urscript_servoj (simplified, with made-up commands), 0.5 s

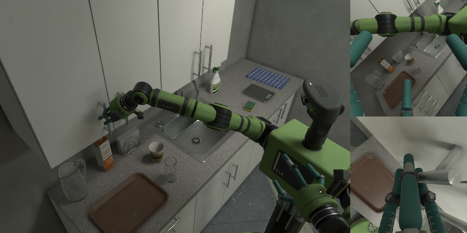R joints 127 0 107 47 48 56 126, 622 -550 1476, 46 -58 -67, -3 -77 64, 19. L joints 80 32 -23 97 -35 80 -27, 336 63 1579, -42 -90 -7, -90 43 -4, 102. Torso joints 916. Camera 863 262 2147, -45 -63 -64, -81 58 0
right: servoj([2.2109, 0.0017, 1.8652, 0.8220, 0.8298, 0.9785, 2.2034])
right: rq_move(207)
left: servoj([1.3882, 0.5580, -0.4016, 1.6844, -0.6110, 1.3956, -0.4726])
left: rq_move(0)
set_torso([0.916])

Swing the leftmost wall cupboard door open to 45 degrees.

right: servoj([2.2109, -0.2173, 1.8556, 0.9737, 0.8237, 0.9956, 2.2963])
right: rq_move(255)
left: servoj([1.3844, 0.5630, -0.3957, 1.6761, -0.6051, 1.4056, -0.4777])
